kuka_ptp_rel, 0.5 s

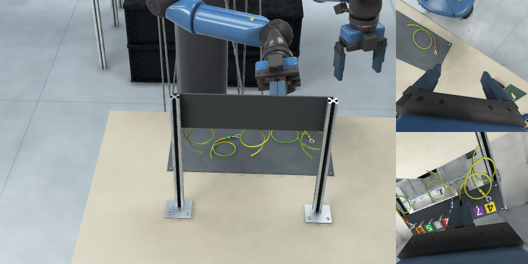R joints -40 5 91 -75 -63 90, 581 -44 1055, 92 -35 -18, 38 90 20, 5. L joints 3 -1 118 0 -113 -4, 424 237 982, 7 1 -100, 0 100 1, 94. Torso joints 794. Camera 1591 -523 1935, -73 21 -65, 30 96 -2

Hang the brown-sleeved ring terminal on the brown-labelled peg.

R: PTP_REL {A1 2.44, A2 1.62, A3 -2.57, A4 0.04, A5 2.59, A6 0.36}
R: GRIP(0.5)
L: PTP_REL {A1 0.00, A2 -0.03, A3 0.05, A4 0.00, A5 -0.01, A6 0.00}
